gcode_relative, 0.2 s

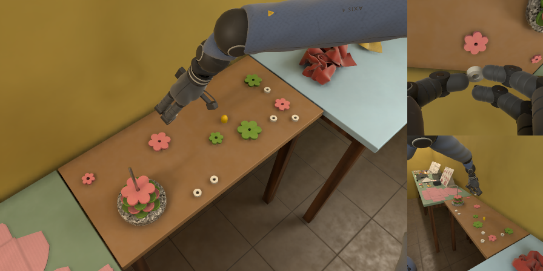R 548 -774 170, 44 -8 -89, 50 84 18, 10, tips 0 -20 159, 15 18 161, -15 7 158. Base. Camera 378 -192 893, 8 -57 -82, -99 -13 0

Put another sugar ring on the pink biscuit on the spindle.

G91 G1 X12.5 Y41.3 Z18.5 A0.0 B0.0 C0.0 S0.0
